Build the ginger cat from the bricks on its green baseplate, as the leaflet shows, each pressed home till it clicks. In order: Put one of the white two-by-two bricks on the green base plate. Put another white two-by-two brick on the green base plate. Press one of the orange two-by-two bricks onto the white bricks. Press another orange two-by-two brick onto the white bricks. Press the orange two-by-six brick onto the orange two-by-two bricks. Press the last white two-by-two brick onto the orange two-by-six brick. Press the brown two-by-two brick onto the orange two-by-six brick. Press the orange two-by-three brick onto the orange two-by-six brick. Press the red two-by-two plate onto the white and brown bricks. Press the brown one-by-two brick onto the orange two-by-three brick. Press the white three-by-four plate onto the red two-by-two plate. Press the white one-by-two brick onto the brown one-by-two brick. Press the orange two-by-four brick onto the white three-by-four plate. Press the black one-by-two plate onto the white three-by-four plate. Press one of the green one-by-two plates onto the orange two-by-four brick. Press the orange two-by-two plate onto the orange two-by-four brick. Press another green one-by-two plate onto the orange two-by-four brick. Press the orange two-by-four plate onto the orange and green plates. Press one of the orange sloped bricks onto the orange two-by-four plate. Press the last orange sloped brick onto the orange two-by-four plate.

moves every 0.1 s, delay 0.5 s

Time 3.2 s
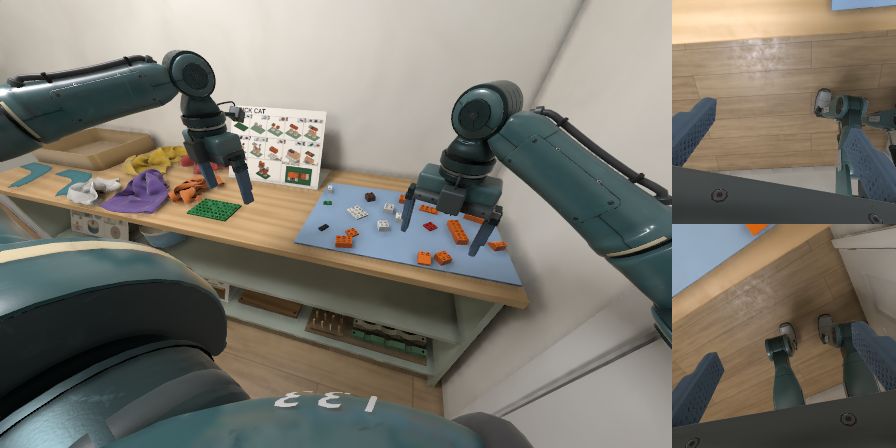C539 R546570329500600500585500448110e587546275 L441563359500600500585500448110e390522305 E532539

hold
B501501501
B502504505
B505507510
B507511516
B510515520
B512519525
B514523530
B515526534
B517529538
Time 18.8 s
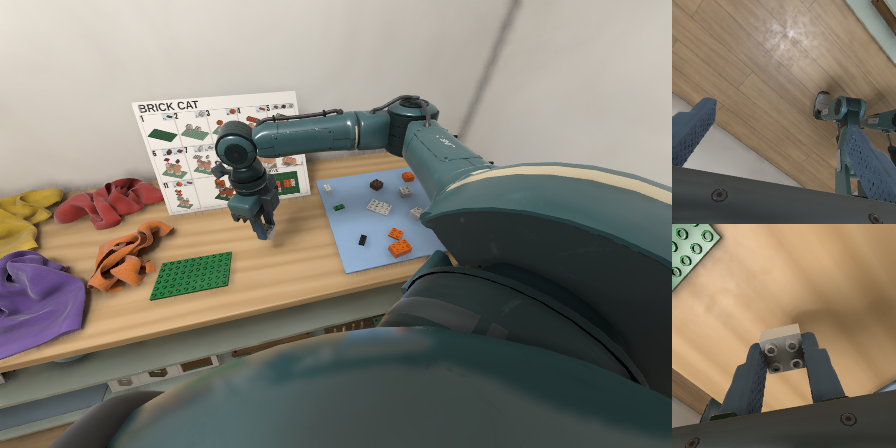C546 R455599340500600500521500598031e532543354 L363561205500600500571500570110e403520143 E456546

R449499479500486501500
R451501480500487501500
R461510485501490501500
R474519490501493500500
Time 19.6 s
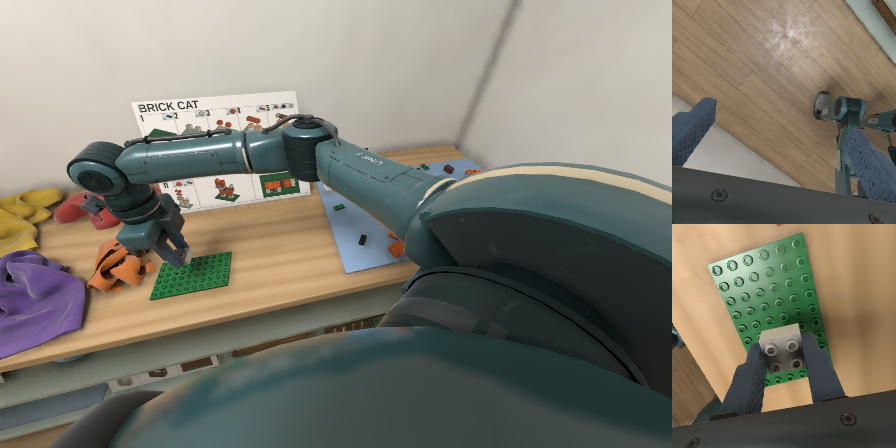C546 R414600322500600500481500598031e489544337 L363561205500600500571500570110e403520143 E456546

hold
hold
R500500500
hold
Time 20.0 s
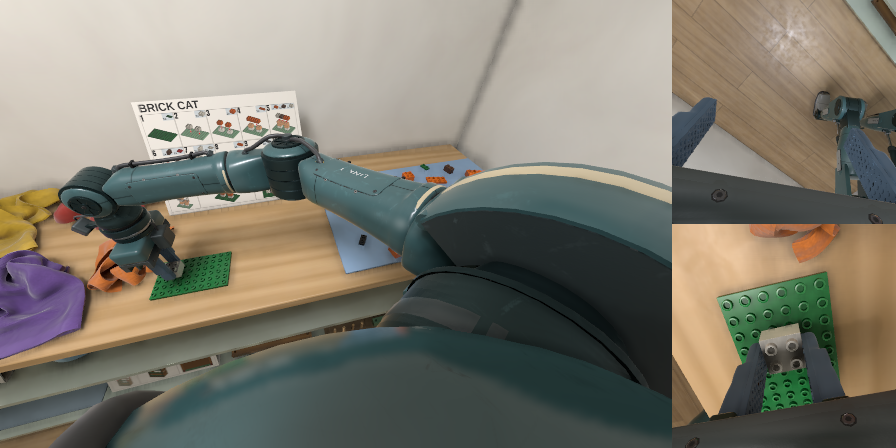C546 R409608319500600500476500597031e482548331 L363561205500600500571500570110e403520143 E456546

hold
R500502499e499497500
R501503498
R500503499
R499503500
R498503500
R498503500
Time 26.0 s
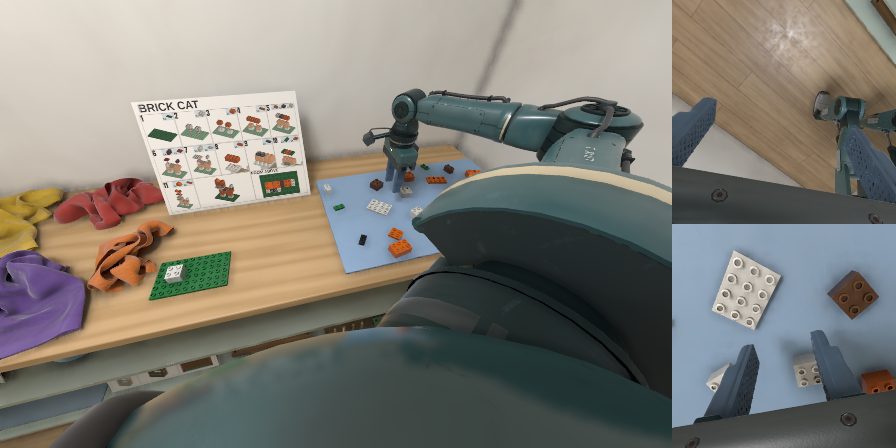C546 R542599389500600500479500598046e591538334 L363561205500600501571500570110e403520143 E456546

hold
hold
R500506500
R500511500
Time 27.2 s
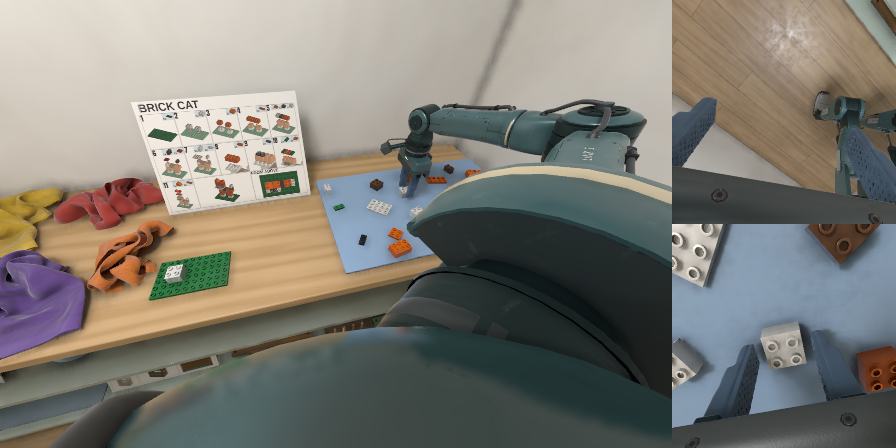C546 R553610395500600500480500598046e591538333 L363561205500600501571500570110e403520143 E456546

R500499500500500500460
R500500500500500500460
R500500500500500500465
hold
hold
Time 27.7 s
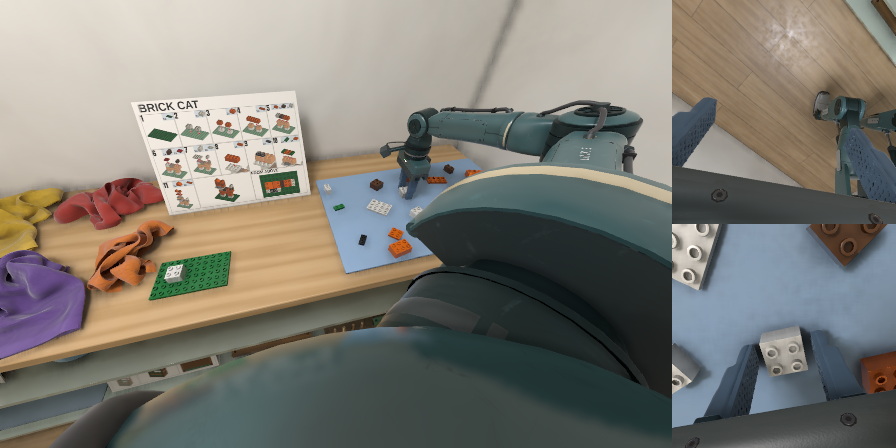C546 R553611395500600500480500598046e591538333 L363561205500600501571500570110e403520143 E456546

hold
hold
R500491500
R500481500
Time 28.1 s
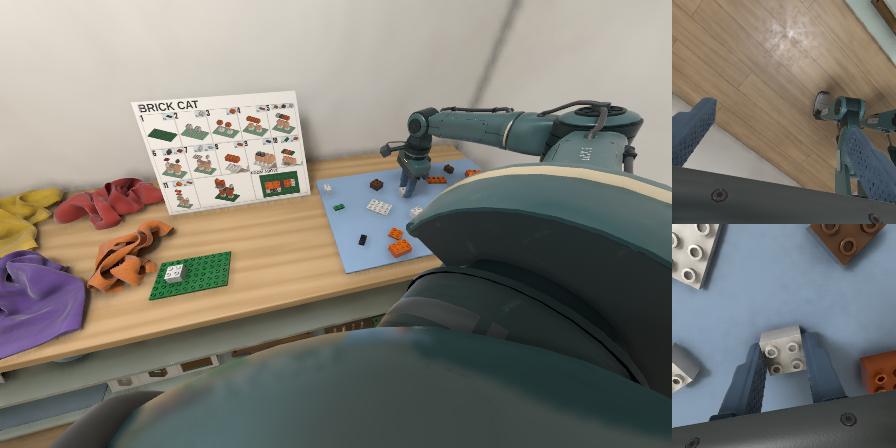C546 R553611395500600500480500598031e591538333 L363561205500600501571500570110e403520143 E456546

R500477500
R500480500
R500488500
R500495500
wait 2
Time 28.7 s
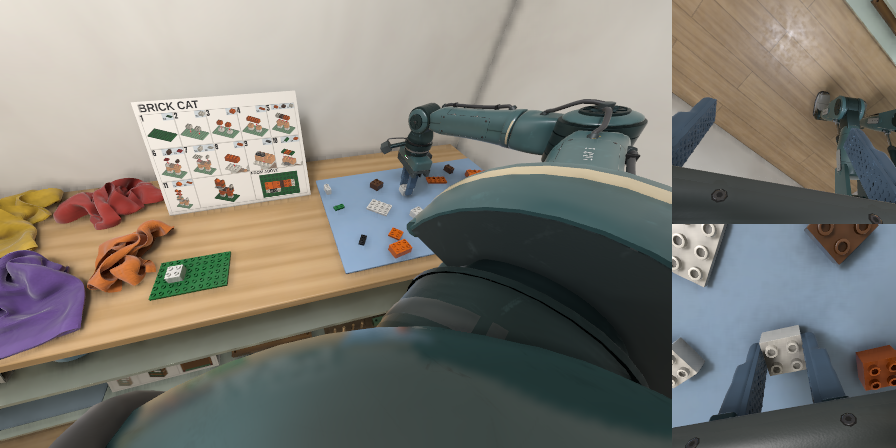C546 R553607395500600500480500598031e592538333 L363561205500600501571500570110e403520143 E456546

R493496496
R484493492
R471493485
R461497479
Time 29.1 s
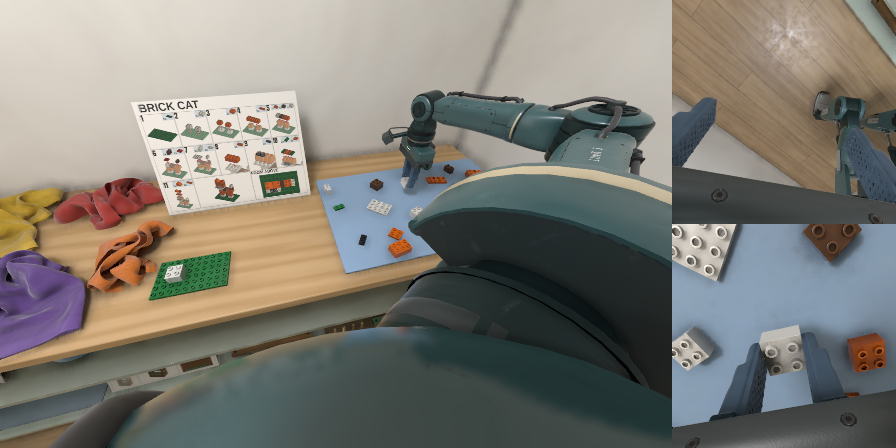C546 R553602395500600500480500598031e592537332 L363561205500600501571500570110e403520143 E456546

R455499476
R452500475
R451500474500499501500
R452500474
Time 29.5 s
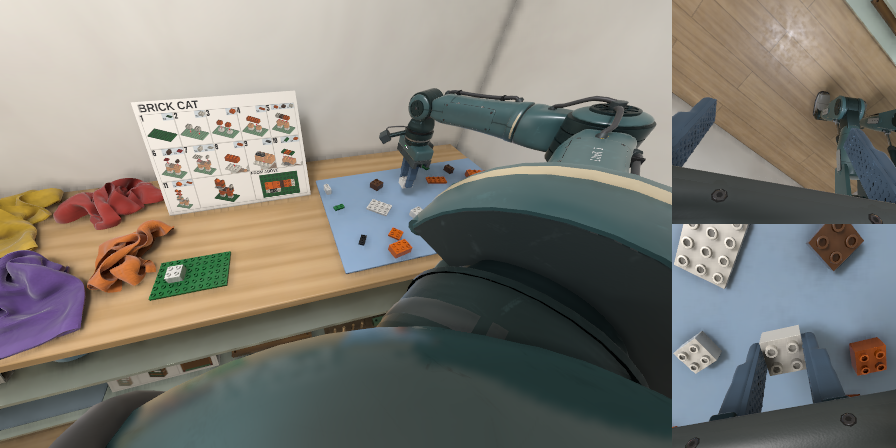C546 R550600393500600500480500598031e592537332 L363561205500600501571500570110e403520143 E456546

R452500474e479502517 Le500501500
R451500474e474501519
R451499475500499500500e471501519
R452501473
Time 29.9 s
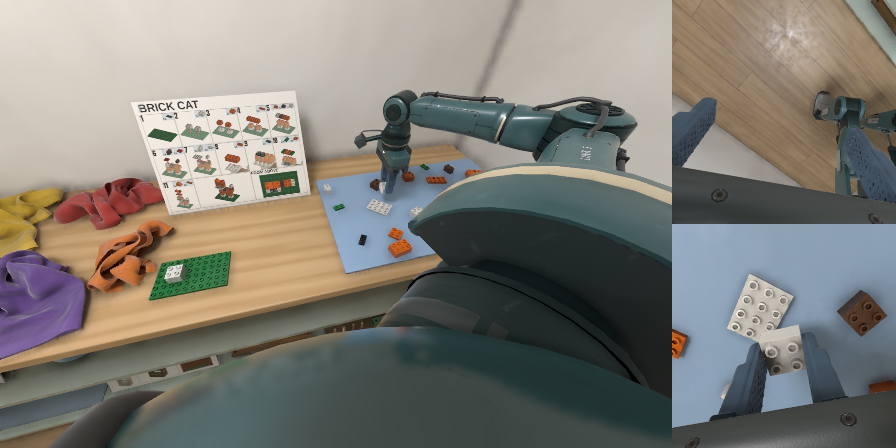C546 R532599384500600500480500598031e589538335 L363561205500600500571500570110e403520143 E456546

R453500474
R452500474
R452500475
R451500474
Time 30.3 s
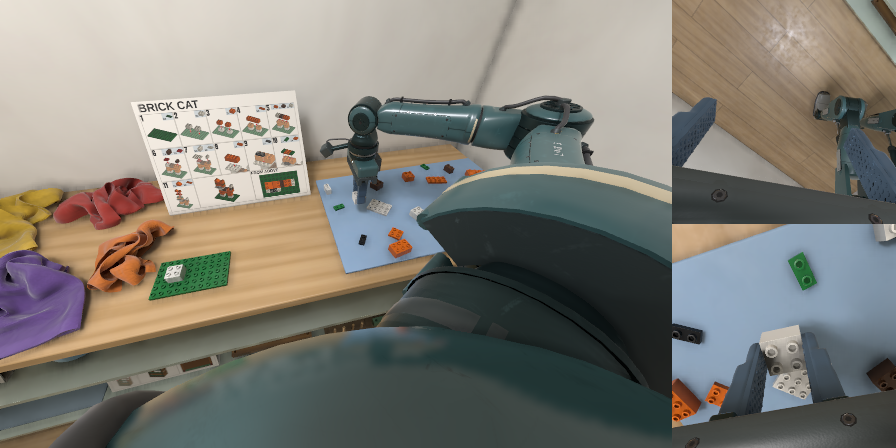C546 R512599372500600501479499598031e580539342 L363561205500600500571500570110e403520143 E456546

R452500474500499501500e454500511
R452500474
R451500474
R452500474
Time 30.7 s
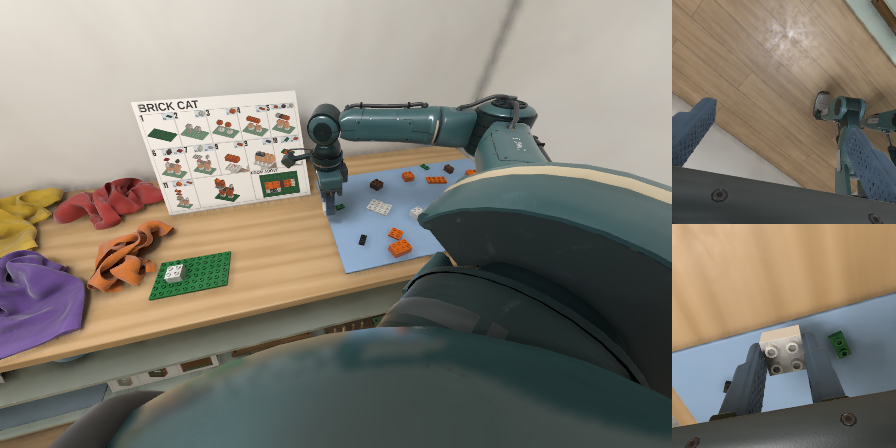C546 R492599361501600500478500598031e565541349 L363561205500600500571500570110e403520143 E456546

R453500474500499500500
R453500474
R452500474
R452500474e452499488
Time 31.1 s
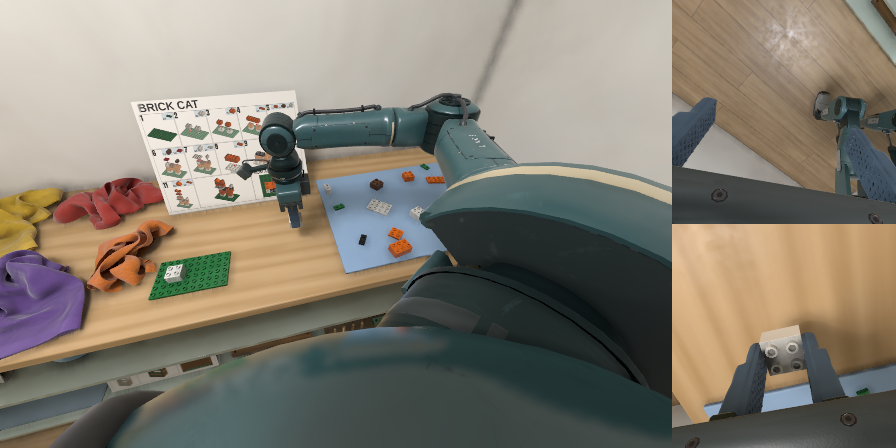C546 R471599349500600500478500597031e546542354 L363561205500600500571500570110e403520143 E456546

R453500475500499501500e451498484
R454501476e454501481
R463510480e463506482
R475519486e478507487
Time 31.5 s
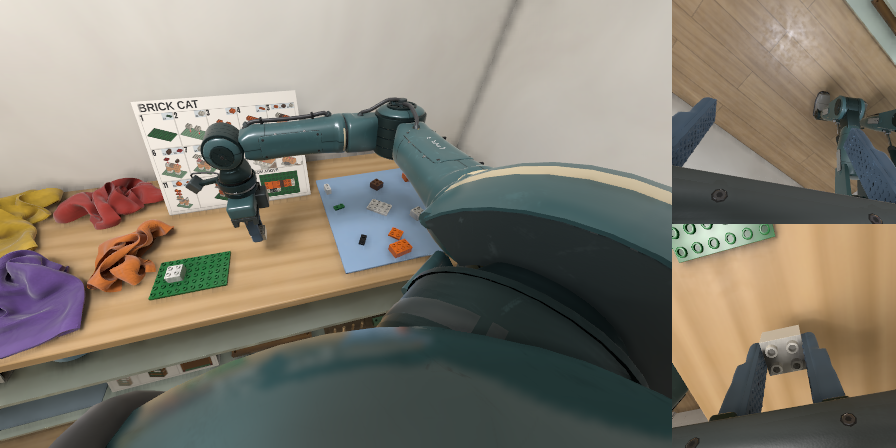C546 R451599338501600500477500597031e524544353 L363561205500600500571500570110e403520143 E456546

R488523493e488511492
R496520498e498510497
R500512501
hold
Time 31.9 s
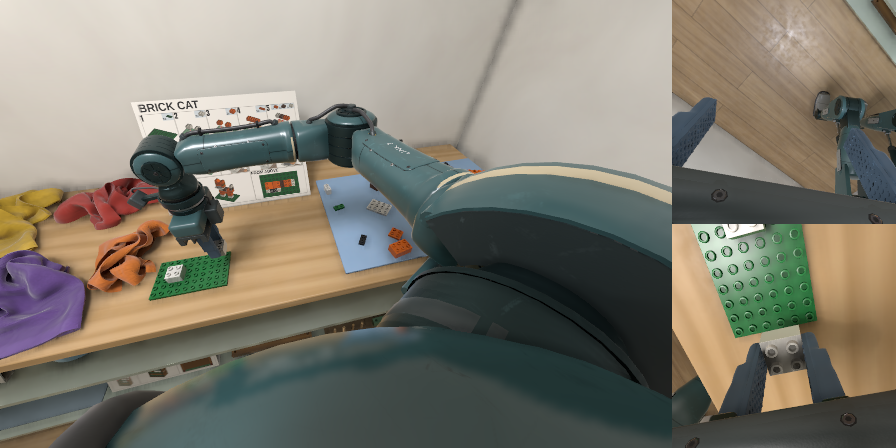C546 R431599327501600500476500597031e503544346 L363561205500600500571500570110e403520143 E456546

hold
hold
R500501499
R500502499
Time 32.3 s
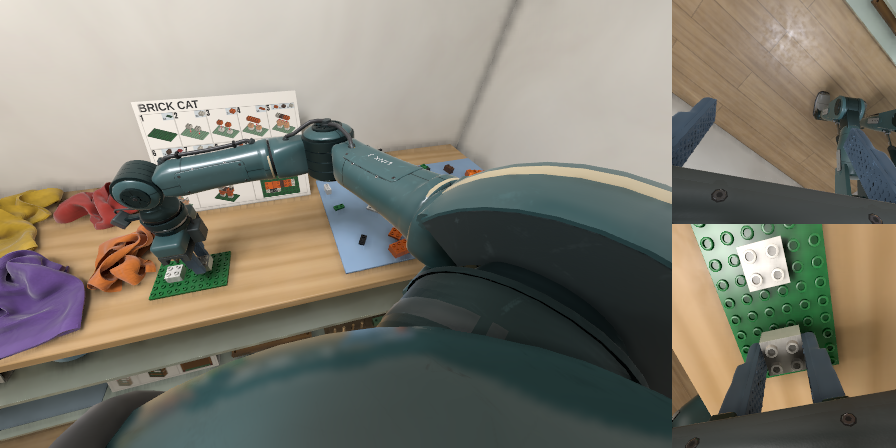C546 R424608323500600500476500597031e496548342 L363561205500600500571500570110e403520143 E456546

R499503499
R499503500
R499503500
R499504500
R499506500
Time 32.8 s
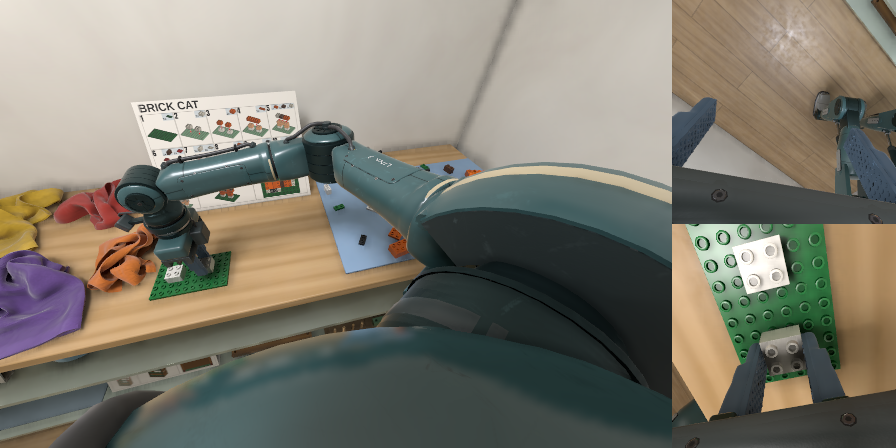C546 R424609323500600500476500597031e497548342 L363561205500600501571500570110e403520143 E456546

R499508500
R500511500
R500513500
R500510500
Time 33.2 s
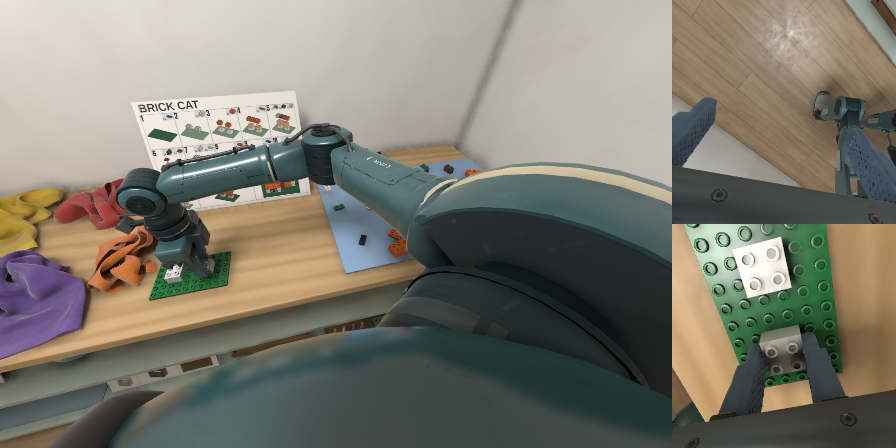C546 R424610323500600500476500597031e496549342 L363561205500600501571500570110e403520143 E456546

R500509500
R500505500
R500501500
hold
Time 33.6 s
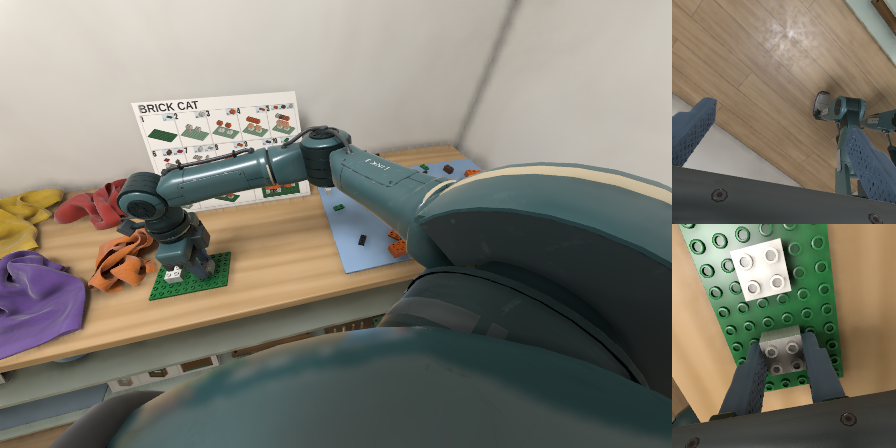C546 R423612323500600500476500597031e495550341 L363561205500600501571500570110e403520143 E456546

hold
R500500500500500500514
R500500500500500500510
hold
hold
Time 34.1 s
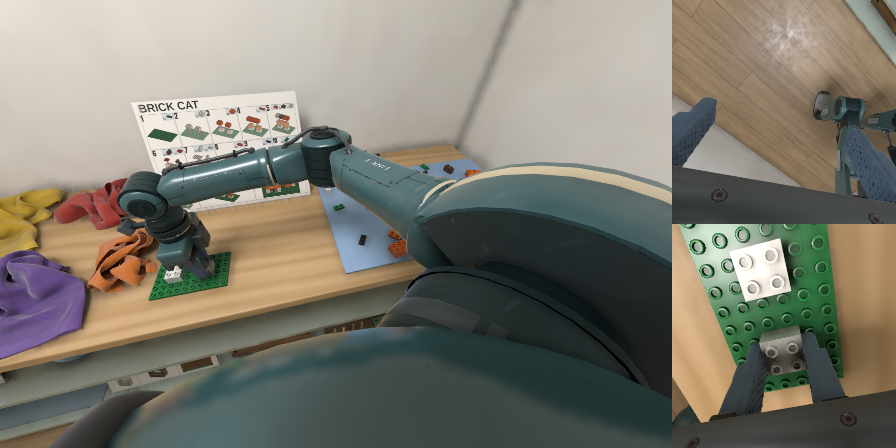C546 R423612323500600500476500597031e496550341 L363561205500600501571500570110e403520143 E456546

hold
hold
R500490500
R503480502500500500505
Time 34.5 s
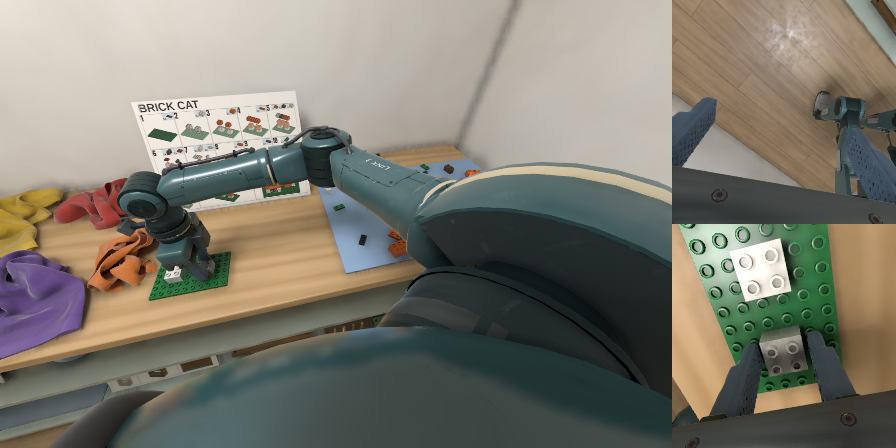C546 R423612323500600500476500597041e496550341 L363561205500600501571500570110e403520143 E456546

R515477510
R528481519
R539488527e539491520
R545495530e548493520
R546499531
R547499531
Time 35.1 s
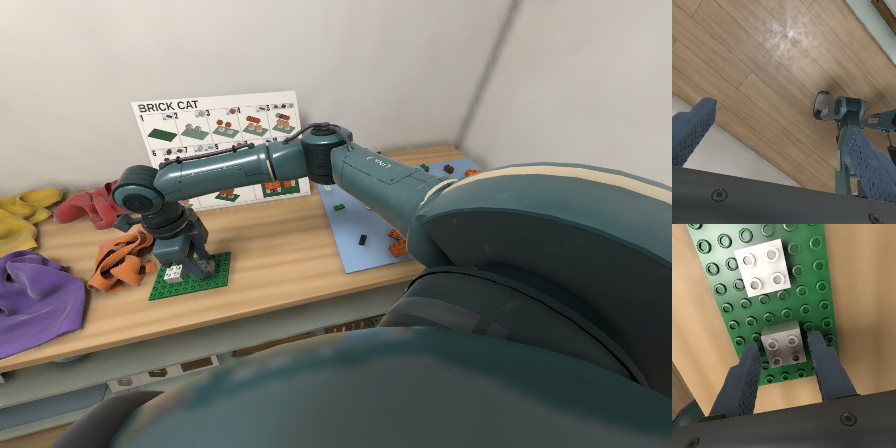C546 R424608323500600500476500597042e496548342 L363561205500600501571500570110e403520143 E456546

R547499532
R547499531
R547499531
R547499531e545493499
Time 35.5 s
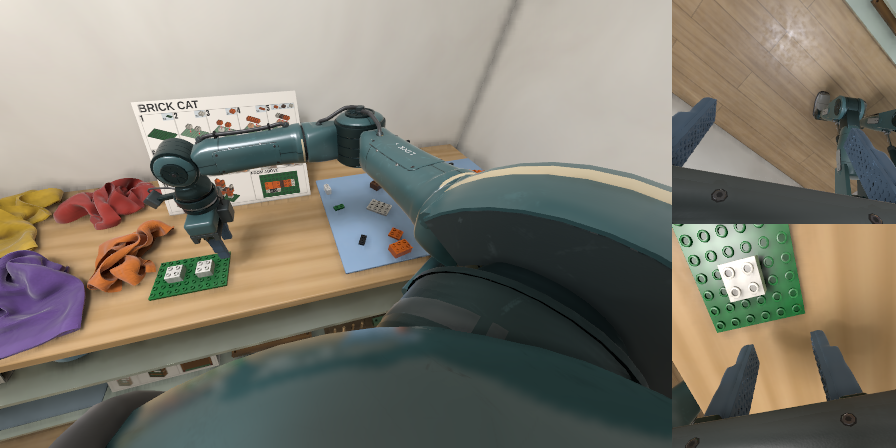C546 R439602334500600500476499597046e512544350 L363561205500600501571500570110e403520143 E456546

R547499532
R547499532
R547499531
R547499531
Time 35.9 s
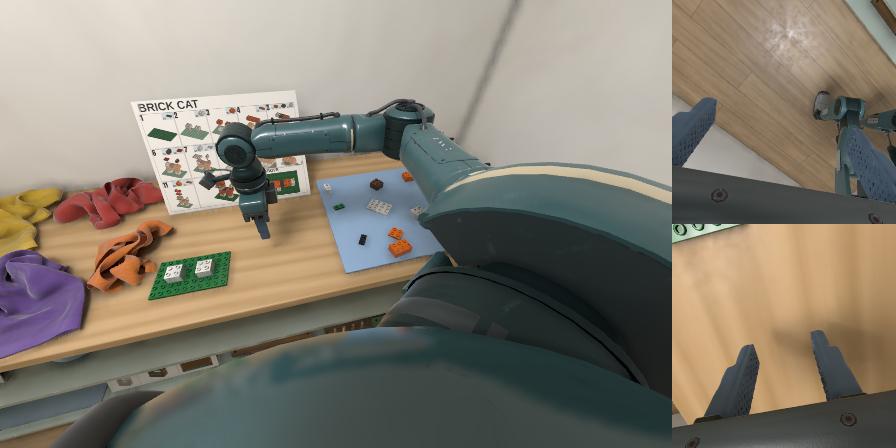C546 R458601347500600500476500597046e533544354 L363561205500600501571500570110e403520143 E456546

R546499531
R546499531500501499500
R546499531
R547499531
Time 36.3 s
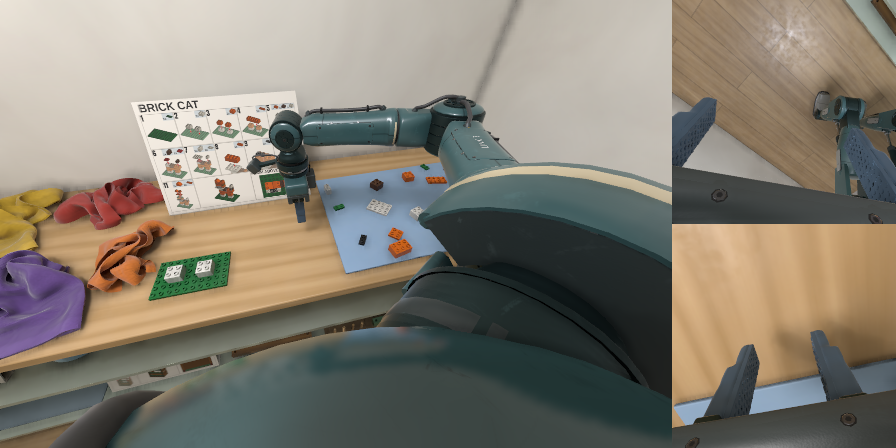C546 R478601361499600500476500597046e553542353 L363561205500600501571500570110e403520143 E456546

R548499532
R547499531
R547499531
R546498531
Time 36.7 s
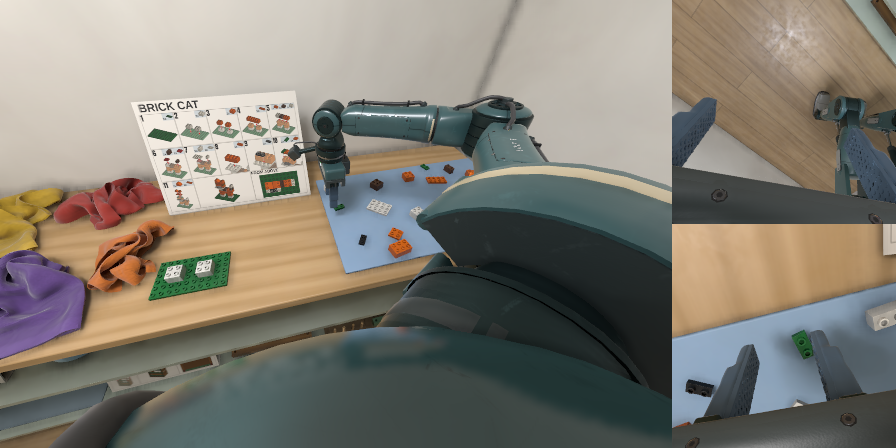C546 R498600374500600500476500597046e568541348 L363561205500600501571500570110e403520143 E456546

R546498531
R547499531
R547499531
R547500531
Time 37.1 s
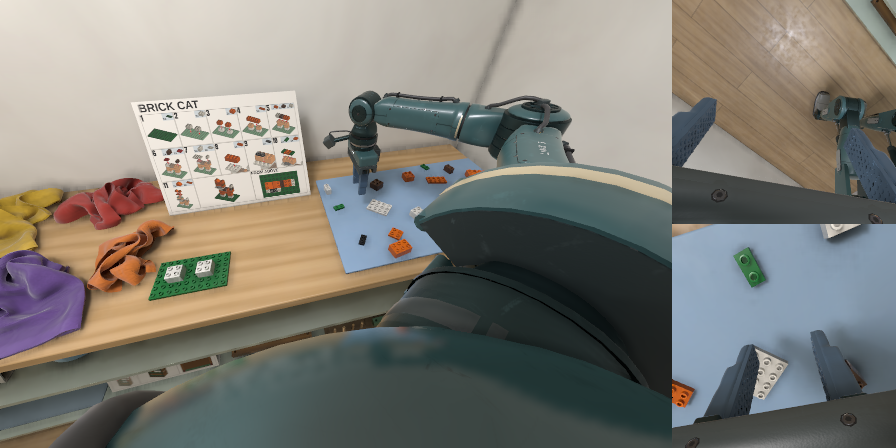C546 R518600388500600500477500597046e578540343 L363561205500600501571500570110e403520143 E456546

R543502529e493498506
R538506526
R526511518
R515515510500500499500
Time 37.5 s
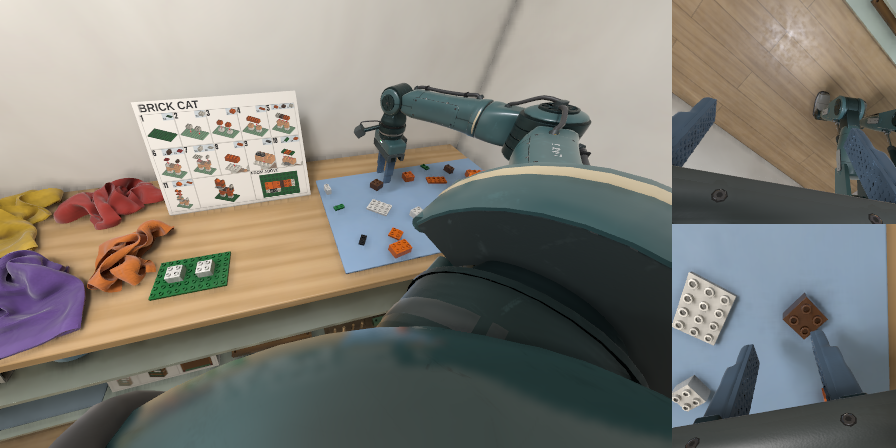C546 R537599401500600500477500597046e581540341 L363561205500600501571500570110e403520143 E456546

R506510505
hold
hold
R500500500
